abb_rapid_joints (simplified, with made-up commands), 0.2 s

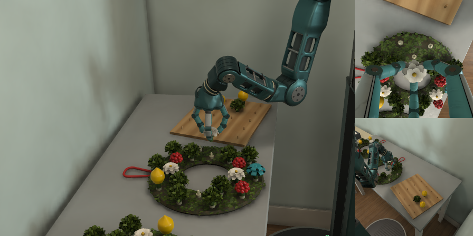R joints -32 8 118 -36 -102 -132, 409 126 968, 0 0 -100, -84 53 0, 44, tips 0 -29 152, 27 16 151, -26 15 151. Torso joints 775. Base. Camera 331 1445 1695, 12 -88 -45, -99 -10 -7
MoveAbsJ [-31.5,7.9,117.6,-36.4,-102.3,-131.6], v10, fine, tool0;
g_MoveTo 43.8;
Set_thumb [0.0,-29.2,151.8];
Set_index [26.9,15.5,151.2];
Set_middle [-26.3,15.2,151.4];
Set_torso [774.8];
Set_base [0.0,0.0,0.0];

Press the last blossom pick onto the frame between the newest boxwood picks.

MoveAbsJ [-31.5,6.0,113.8,-35.8,-97.7,-128.2], v150, fine, tool0;
g_MoveTo 28.8;
Set_thumb [0.0,-4.4,140.8];
Set_index [-3.6,-2.4,134.3];
Set_middle [3.6,-1.9,134.5];
Set_base [-0.1,0.0,0.0];
